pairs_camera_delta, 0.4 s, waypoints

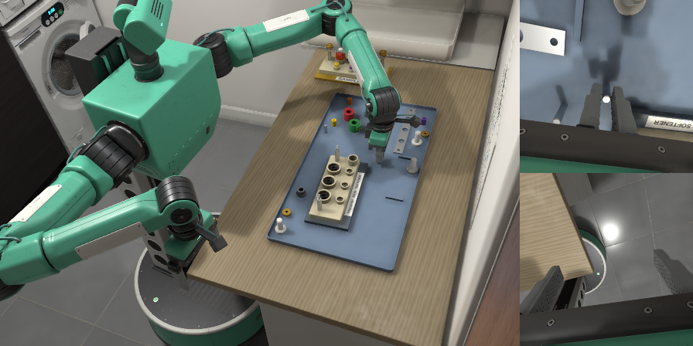R -129 193 1109, 11 68 72, -49 67 -56, 110. L 361 -51 1553, 11 69 72, -37 70 -61, 13. Base. Camera 1161, -12 -68 -72

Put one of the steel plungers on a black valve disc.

R: position x=+0 y=+1 z=+0 rotation rx=+0.0 ry=+0.0 rz=+0.0 | L: position x=-1 y=-2 z=-2 rotation rx=+0.3 ry=+0.2 rz=-0.5 grip=-13 | base forward=+0 left=+0 turn_left=+0.0
